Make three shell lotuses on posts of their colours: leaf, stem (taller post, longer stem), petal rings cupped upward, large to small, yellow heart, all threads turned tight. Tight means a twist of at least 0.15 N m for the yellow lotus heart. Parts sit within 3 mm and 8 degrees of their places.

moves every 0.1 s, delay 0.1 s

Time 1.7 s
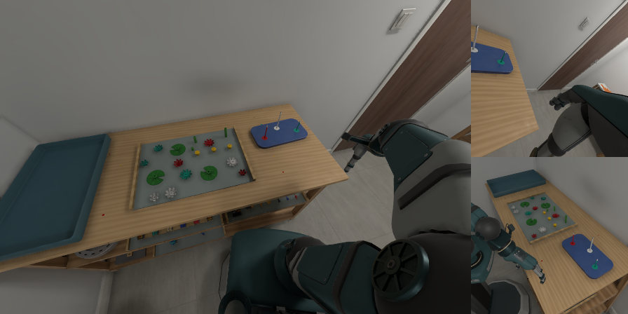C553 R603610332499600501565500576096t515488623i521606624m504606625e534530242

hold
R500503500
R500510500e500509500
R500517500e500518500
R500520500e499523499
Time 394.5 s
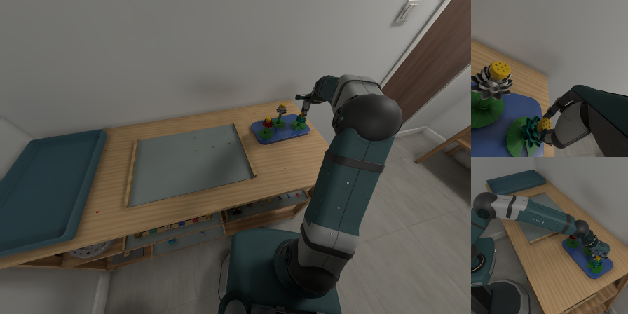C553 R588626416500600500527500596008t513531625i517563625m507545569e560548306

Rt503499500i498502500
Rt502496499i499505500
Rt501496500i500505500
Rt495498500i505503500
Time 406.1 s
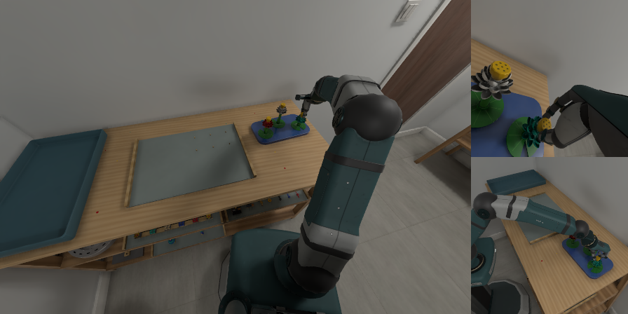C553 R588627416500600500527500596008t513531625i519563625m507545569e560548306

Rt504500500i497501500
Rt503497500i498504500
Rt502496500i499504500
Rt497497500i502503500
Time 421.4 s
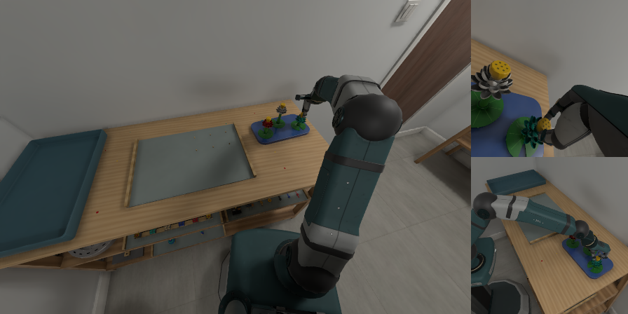C553 R588627416500600500527500596008t512531625i516564626m506545570e560548306

Rt503495500i500505500
Rt495498500i506502500
Rt487502500i512498500
Rt485507500i514493500
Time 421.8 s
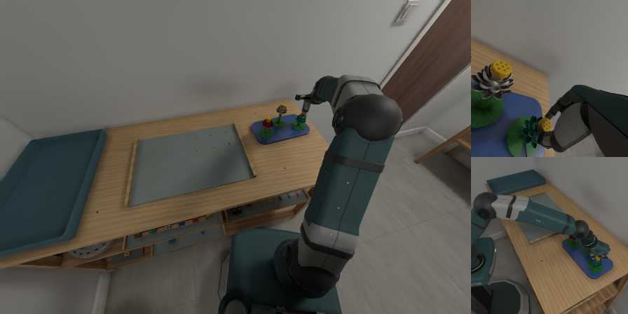C553 R588627416500600500527500596015t512527625i519568626m506545570e560548306

Rt489508499i509492499
Rt499510499i502491498
Rt507512499i495488497
Rt511514498i493486496
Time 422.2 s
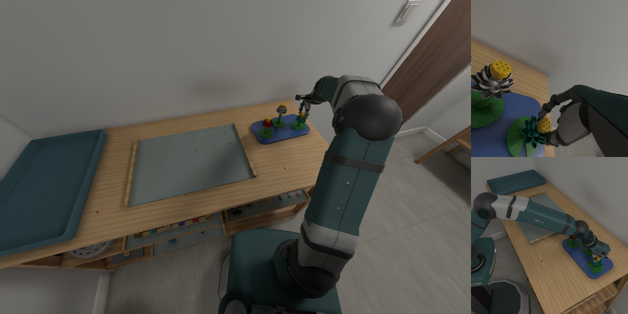C553 R588627416500600500528500596001t501536624i530559625m506545570e560548306

Rt512508499i494490497
Ri494491497
Rt512508498i494491496
Rt513509498i494490496
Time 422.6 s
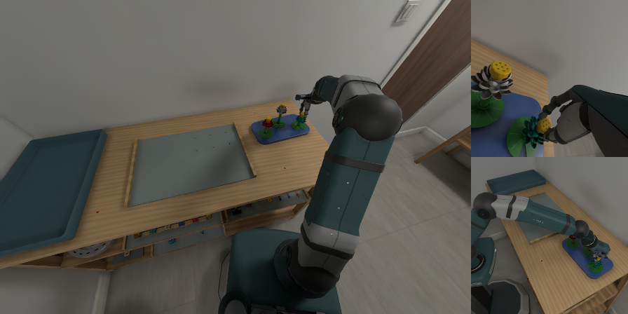C553 R588627416500600500528500596001t503536624i527559625m506545570e560548306

Rt513510497i494490496
Rt513511496i494489495
Rt513512495i494488495
Rt512514495
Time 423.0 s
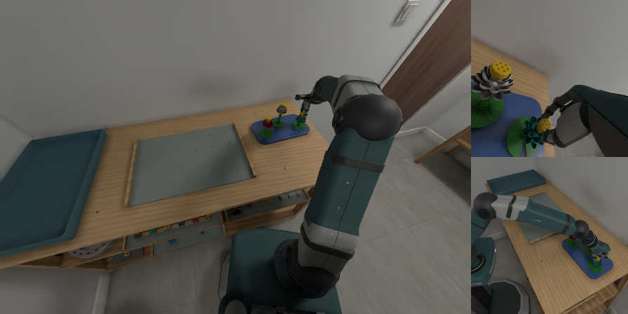C553 R587627416500600500527500596006t507533624i521562626m506545570e560548306

Rt511515495i498487496
Rt505499500i498502500
Rt505496500i499505500
Rt503495500
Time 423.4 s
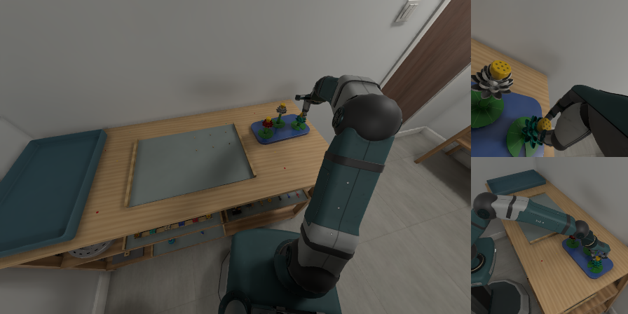C553 R587627416500600500527500596010t513530624i515565625m506545570e560548306

Rt498497500i504503500
Rt490501500i510499500
Rt485506500i514495500
Rt486508500i512493500
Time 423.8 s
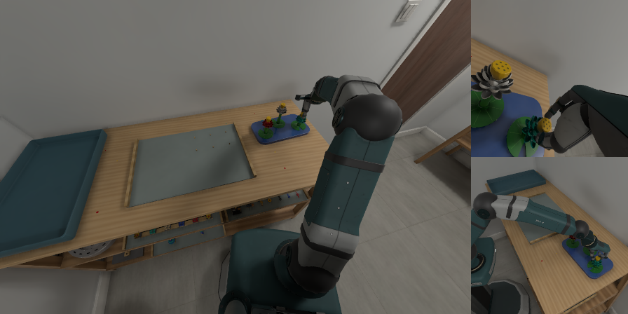C553 R588627416500600500528500596014t509527624i522567625m506545570e560548306

Rt495509500i505492500
Rt505511499i497489498
Rt511514498i493486496
Rt512508499i493490497
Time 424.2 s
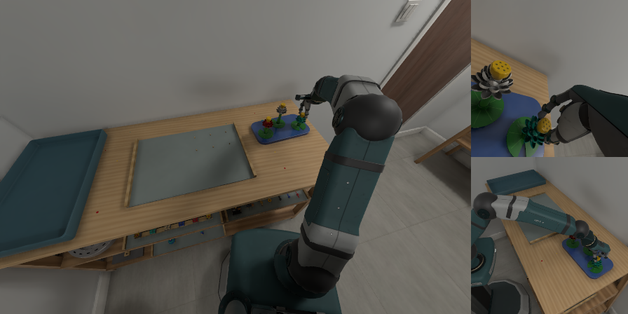C553 R588627416500600500528500596000t502537624i529558625m506545570e560548306

Rt512507499
Ri494490496
Rt513509498i495490496
Rt513510497i494490495
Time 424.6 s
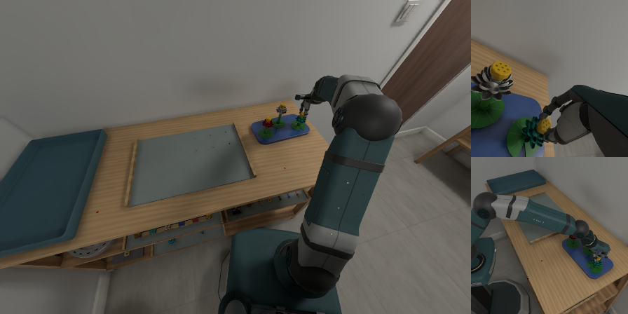C553 R587627416500600501528499596001t503536624i526559626m506545570e559547306

Rt515510496i494490495
Rt515511496i494489495
Rt515513496i496488496
hold
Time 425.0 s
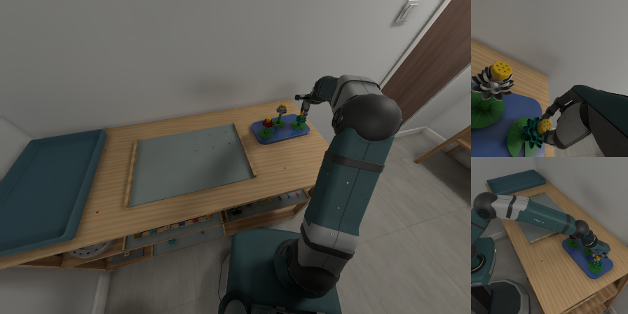C553 R587627416500600500527500596006t507532624i519562625m506545570e560548306

Rt508499500i497501500
Rt507497500i498503500
Rt505495500i498505500
Rt500497500i501503500
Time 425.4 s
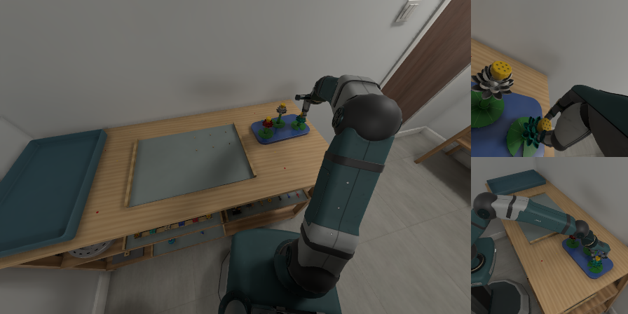C553 R587627416500600500527500596011t514529624i515565626m506545570e560548306

Rt492499500i507501500
Rt486504500i512497500
Rt486507500i514493500
Rt491508500i508492500
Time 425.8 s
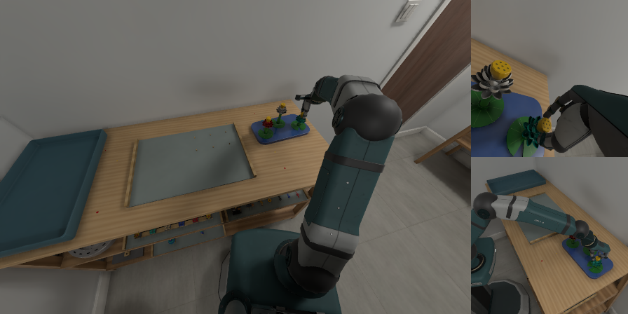C553 R588627416500600500528500596014t508528624i522567626m506545570e560548306

Rt501510499i501490498
Rt509513498i494487496
Rt512513498i493487496
Rt511507500i494490497
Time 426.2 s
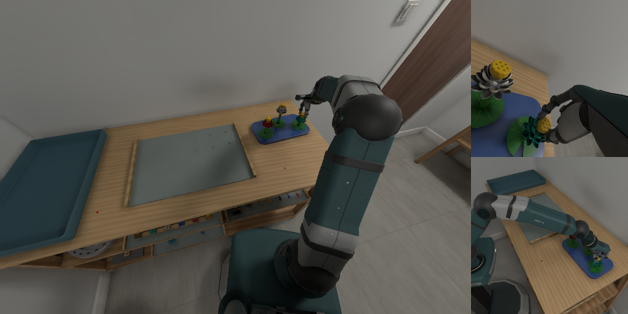C553 R588627416500600500528500596000t502538624i529558625m506545570e560548306

Rt510505499
Rt511505499i494491496
Rt512506498
Rt513507497i493490495
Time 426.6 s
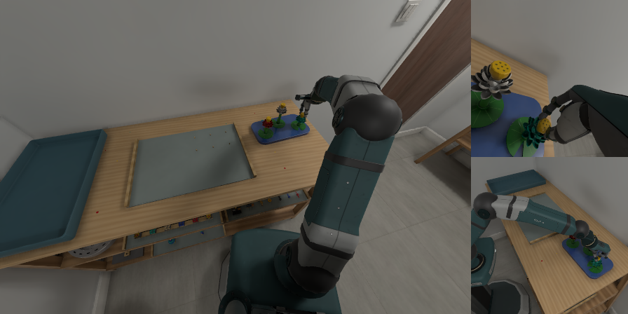C553 R587627416500600500527500596000t503538624i526559626m506545570e560548306

Rt515508497i494489495
Ri494489495
Rt516511497
hold
